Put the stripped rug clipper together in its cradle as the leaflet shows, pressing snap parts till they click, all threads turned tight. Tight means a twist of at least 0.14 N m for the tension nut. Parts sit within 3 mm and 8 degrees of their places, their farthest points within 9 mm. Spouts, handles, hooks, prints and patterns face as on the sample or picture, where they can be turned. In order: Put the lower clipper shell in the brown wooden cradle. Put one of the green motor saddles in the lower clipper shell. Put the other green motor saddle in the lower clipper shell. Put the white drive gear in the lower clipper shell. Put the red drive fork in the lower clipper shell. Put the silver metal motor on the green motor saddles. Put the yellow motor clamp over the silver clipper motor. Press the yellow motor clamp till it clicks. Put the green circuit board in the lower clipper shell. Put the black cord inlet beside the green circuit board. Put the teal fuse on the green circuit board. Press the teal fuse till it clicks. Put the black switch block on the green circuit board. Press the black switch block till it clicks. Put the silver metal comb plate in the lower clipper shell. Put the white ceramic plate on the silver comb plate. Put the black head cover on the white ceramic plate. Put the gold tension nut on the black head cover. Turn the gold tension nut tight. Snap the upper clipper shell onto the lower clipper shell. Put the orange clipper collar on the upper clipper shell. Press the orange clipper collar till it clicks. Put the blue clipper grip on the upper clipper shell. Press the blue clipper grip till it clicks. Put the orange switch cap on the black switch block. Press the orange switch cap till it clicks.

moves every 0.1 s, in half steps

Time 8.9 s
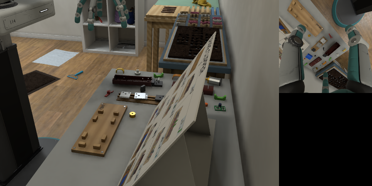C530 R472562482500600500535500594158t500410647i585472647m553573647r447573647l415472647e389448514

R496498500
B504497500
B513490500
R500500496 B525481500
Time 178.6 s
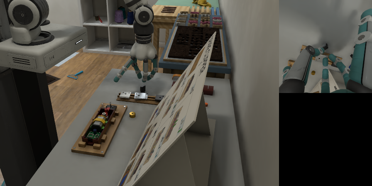C530 R506625499500600500571500430020t500482647i613463629m511514646r489514647l387463629e445480498

hold
R498504500
R498520500500498500500i501500499
R498532500
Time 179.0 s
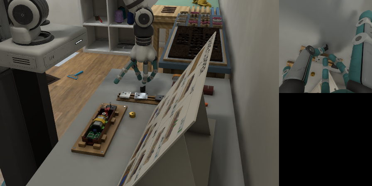C530 R506628499500600500572500430020t500482647i611464631m511514646r489514647l387463629e447481498

R498534498500498500500i502499498
R498528498
R496522500
R496514500
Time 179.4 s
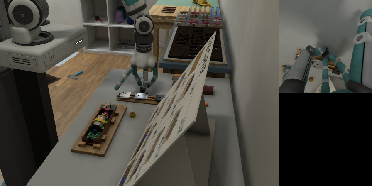C530 R506634499500600500572500431020t500482647i613463629m511514646r489514647l387463629e452484498

R498506500
R498500498
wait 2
Rt500504500m498498501r502497500
Rt500506500m497497501r503496500
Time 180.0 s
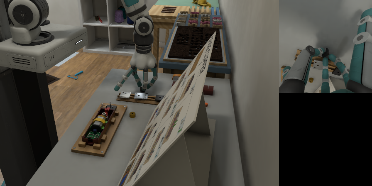C530 R506634499500600500572500431019t500483647i613463629m511514647r490514647l387463629e453484498

Rt500506500m497496500r504496500
Rt500506499m496495499r504495499
Rt500506499m496495499r504495499
Rt500503498i499500500m498498498r501498498
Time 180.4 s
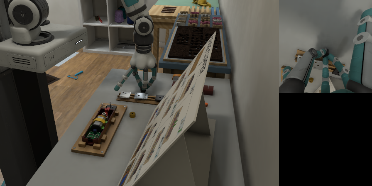C530 R506634499500600500572500431009t500488648i613463629m508511648r493510648l387463629e453484498

Rt500507496i498501502m497495496r503495496l503501503
Rt500511493i495502504m495492494r505492494l506502505
Rt500512493i494502505m494491494r506491494l506502505
Ri494502505l506502505
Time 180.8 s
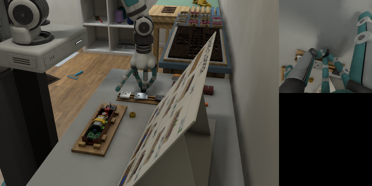C530 R506634499500600500572500431008t500489647i609465633m507510646r493510646l392465633e453484498

R498488498500498500500i494502505l506502505
R496466496i494502505l506502505
R489452481500486500500i494502504l506502504
R474448450500466500500i494502504l506502504
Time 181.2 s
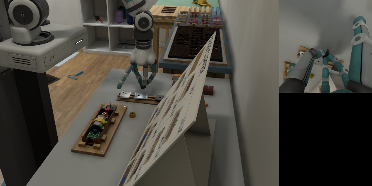C530 R505629497500600500575500434008t500489647i602467638m507510646r493510646l399467639e448481497

R462456423500448500500i494502504l505502503
R453466406500434500500i493502504l506502504
R449474400500428500500i493502504
R449478398500430500500
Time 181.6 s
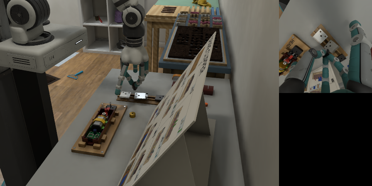C530 R496621479501600500597500474008t500489647i594469643m507510646r493510646l405469643e437476490

R451478400500430502500i496501502
R451480400498430502500
R451484400498430500500
R451490400498430500500i498501501l500500499
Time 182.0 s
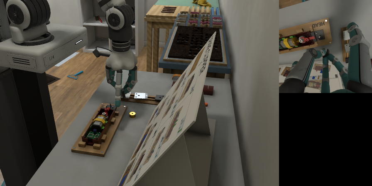C530 R486617457500600501597499526008t500489647i591470645m507510646r493510646l406470644e429474484

R451492400498430500500
R451494400498430502500l501500500
R451498400498430502500r505492495l504501501
R451500398498428500500
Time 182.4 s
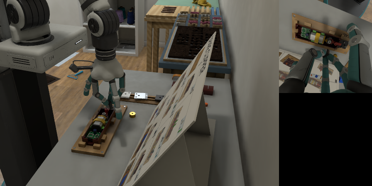C530 R476616436500600501571499570008t500489647i589471645m507510646r493510646l408470644e426475478

R452500396498428500500
R453504404498434502500
R460512417498442502500
R476524448498462500500
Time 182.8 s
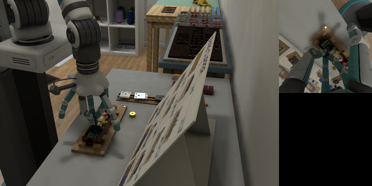C530 R466617416500600501529500596008t500489647i589471645m507510646r493510646l411471645e426477468

R488532477498484500500
R496522496
R498508500
hold
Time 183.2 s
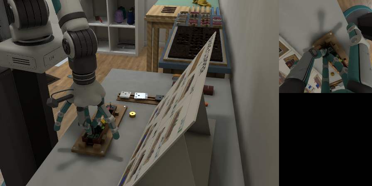C530 R465622413500600500522500597008t500489647i589471645m507510646r493510646l411471645e427479464

R498498502500500500500
hold
R500498500498500500500
R500502500492500503500
R498504502484498505500
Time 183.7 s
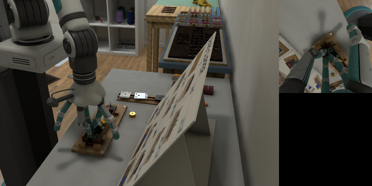C530 R465622413499600497522503597008t500489647i589471645m507510646r493510646l411471645e428479465

R498504504482498505500
R500502504484500505500
R500500502490500503500
hold
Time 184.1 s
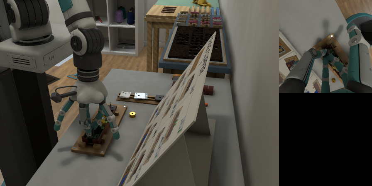C530 R465623413496599486521514597008t500489647i589471645m507510646r493510646l411471645e429478467

hold
hold
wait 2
R500500502
hold
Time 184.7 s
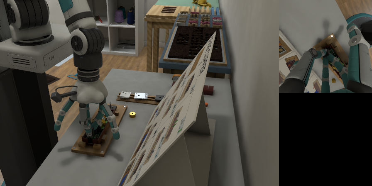C530 R465623413496599486521515597008t500489647i589471645m507510646r493510646l411471645e429478467

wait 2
R498500502
R500504504
R500506502
R500506500
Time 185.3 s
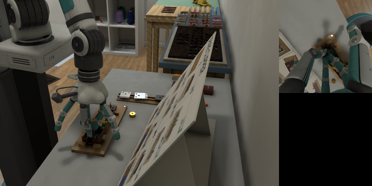C530 R465624414496599486521515597008t500489647i589471645m507510646r493510646l411471645e429479467

hold
R498502502
R498506502
R498512500
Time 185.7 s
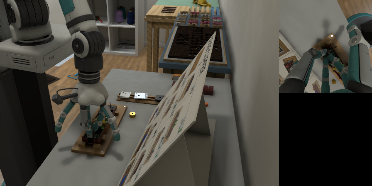C530 R465625414496599486521515597008t500489647i589471645m507510646r493510646l411471645e430479466

R498514498
R498512498
R498512500
R498512500
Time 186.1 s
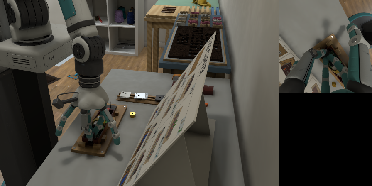C530 R465628413496599486521515597008t500489647i589471645m507510646r493510646l411471645e432481464

R498508500
R498506500
R498504502
R498504502
